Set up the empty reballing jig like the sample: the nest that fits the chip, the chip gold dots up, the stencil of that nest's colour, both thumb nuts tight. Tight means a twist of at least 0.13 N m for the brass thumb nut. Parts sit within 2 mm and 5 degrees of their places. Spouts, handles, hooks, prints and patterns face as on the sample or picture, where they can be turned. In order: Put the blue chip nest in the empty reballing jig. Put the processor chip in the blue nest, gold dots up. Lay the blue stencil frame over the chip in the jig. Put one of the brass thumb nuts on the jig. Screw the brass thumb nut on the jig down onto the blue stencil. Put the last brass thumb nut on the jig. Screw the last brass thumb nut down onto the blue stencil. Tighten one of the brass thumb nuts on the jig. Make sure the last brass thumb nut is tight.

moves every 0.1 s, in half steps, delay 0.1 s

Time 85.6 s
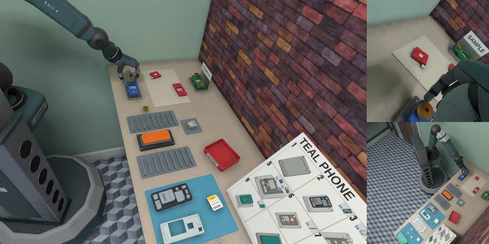C545 R462650458500600500590500543025t515519625i515575625m507543574e377541413

hold
R494500472500506500500
R485498450500510500500
R471498456
R459500479
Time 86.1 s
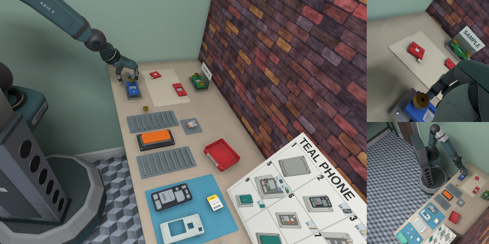C545 R460650451500600500592499539027t515519625i515578626m507543574e372540410

R465500511500494500500i500497500
R478500538500488500500
R501502550499488502500
R525502549499492502500
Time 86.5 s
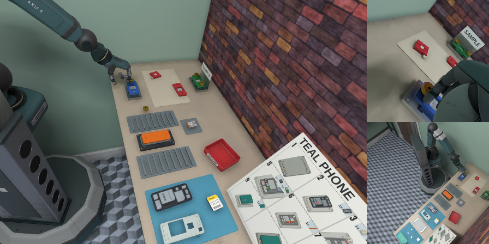C545 R454650454501600500590499543023t515519625i515570625m507543574e370539410

R540502523500500500500i500507501
R540500491500506500500i499509501
R523500460500512500500i499508501
R501500440500514500500i499503500
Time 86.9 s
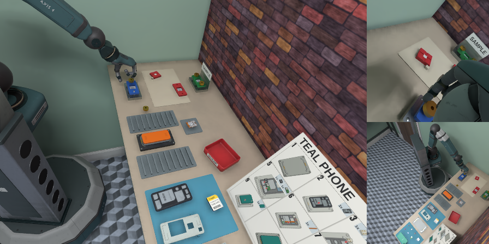C545 R460650457500600500591500542026t515519625i516577626m507543574e375540412

R476500450
R464500475i499497500
R468500515500492500500i500497500
R480500548500486500500i500497500
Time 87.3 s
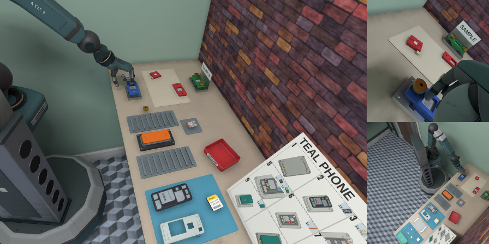C545 R455650449500600500592500538027t515519625i515578626m507543574e369539409

R502502562500486500500
R525502560500490500500
R540502527499498502500i500508501
R538500492500506500500i500504500
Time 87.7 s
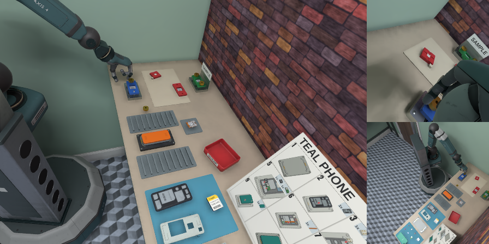C545 R456650459501600500589499546024t515519625i515573626m507543574e373540412

R525498486i500501500
R514500494500504500500i500499500
hold
hold
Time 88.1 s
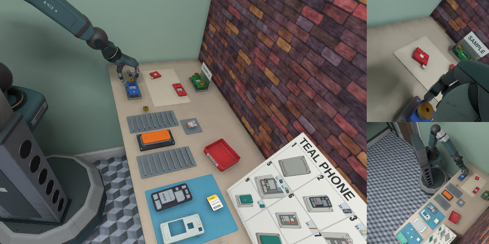C545 R462650458500600500590500543026t515519625i515576626m507543574e377541413

hold
R503500499
R504500500
R496500507500498500500
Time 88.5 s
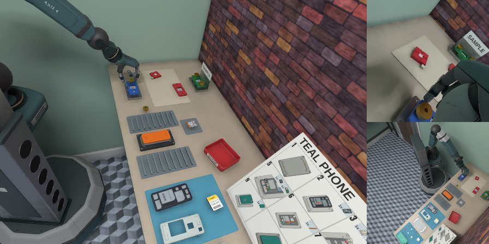C545 R462650458500600500590500543025t515519625i515575626m507543574e377541413

R486500513500496500500
R478500504
R476500490
R489498483500502500500
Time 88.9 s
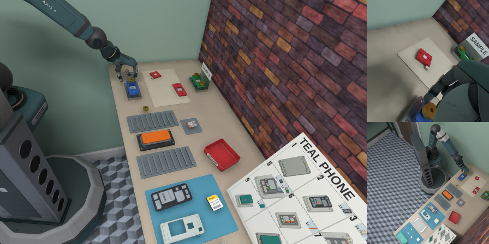C545 R459650458500600500590500544026t515519625i515577626m507543574e374540412

R504500479500504500500
R511500479500506500500i499494499
R512500481i499492499
R515500497i499490499
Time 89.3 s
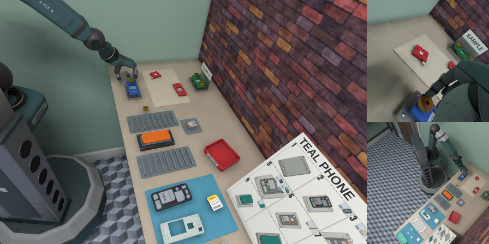C545 R460650455500600500591499542028t515519625i515581626m507543574e374540412

R519502512i500490499
R507500522500496500500i500492499
R490498524500494500500
R478500509500496500500i500502500
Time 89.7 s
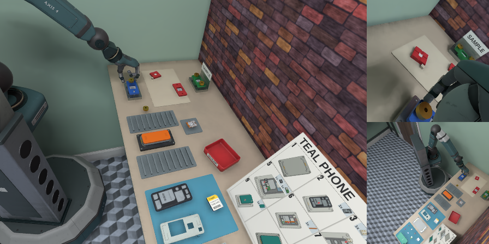C545 R461650459500600500590500544023t515519625i515571625m507543574e376541413

R475502492i500504501
R489500483500502500500
R502500479500506500500i500499500
R508502479
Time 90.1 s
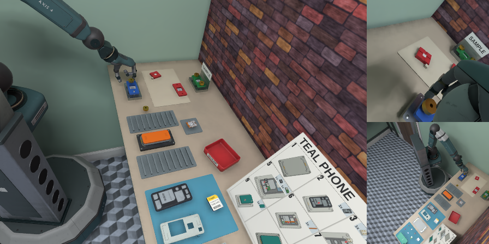C545 R459650457501600500590499543028t515519625i515581626m507543574e374540412

R511502483499504502500i500493499
R517500497i500491499
R521500511500500500500i500490499
R507500522500496500500i500492499
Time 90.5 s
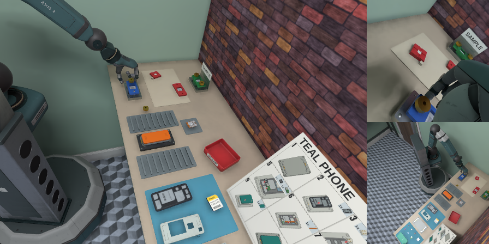C545 R462650456500600500591500542025t515519625i515574625m507543574e376541413

R488500523500494500500i500499500
R476500508i500502501
R475500492i500503501
R489500483500502500500i500502500
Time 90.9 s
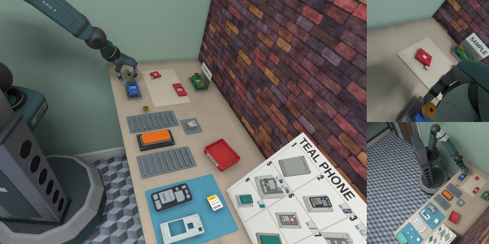C545 R459650458500600500590500544026t515519625i515577626m507543574e374540412

R504500479500504500500
R511502479500506500500i499495499
R512502481i499492499
R515500497i499490499
